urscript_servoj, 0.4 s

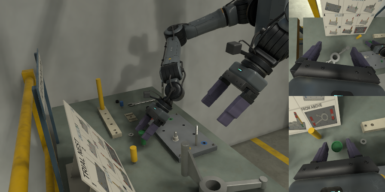R joints 73 26 -100 86 -36 -50 -51, 645 -98 68, 71 0 -70, 0 -100 0, 58. L joints 113 61 -109 119 -55 -18 -50, 571 246 307, 65 -17 -74, -26 -97 0, 94. Torso joints 491. Camera 919 677 587, -32 -86 -40, -92 38 -6
servoj([1.2690, 0.4598, -1.7501, 1.5022, -0.6261, -0.8704, -0.8924]) # right
rq_move(98) # right
servoj([1.9731, 1.0603, -1.8941, 2.0786, -0.9522, -0.3135, -0.8786]) # left
rq_move(0) # left
set_torso([0.491])

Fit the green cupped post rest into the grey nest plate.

rq_move(206) # right
